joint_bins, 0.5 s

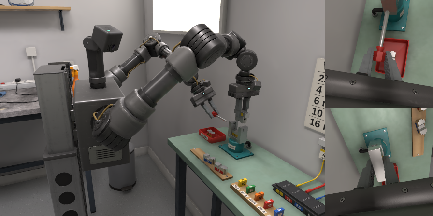R joints 138 14 -133 77 -76 50 47, 574 -232 1029, 0 0 -100, -100 -8 0, 20. L joints 128 12 -118 106 -30 3 99, 560 -51 964, 36 -54 -76, -92 -7 -39, 22. Torso joints 555. Base. Camera 7 -975 1363, 29 90 -33, 95 -31 -1

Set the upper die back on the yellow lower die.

122 125 133 128 130 123 135 0 125 121 130 118 127 130 128 0 128 128 128 128
